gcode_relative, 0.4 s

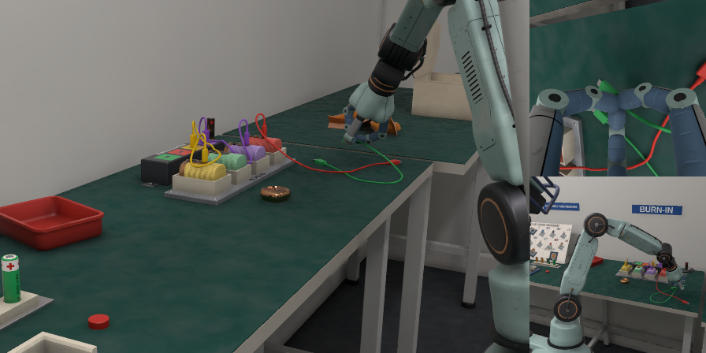R 393 -436 49, 44 -31 -84, -70 47 -54, 0, tips 0 -6 131, 8 3 133, -7 3 133. Base. Camera -85 1070 381, 40 -88 -26, -91 -42 3

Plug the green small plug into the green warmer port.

G91 G1 X3.0 Y10.7 Z29.3 A1.5 B2.2 C7.3 S20.4
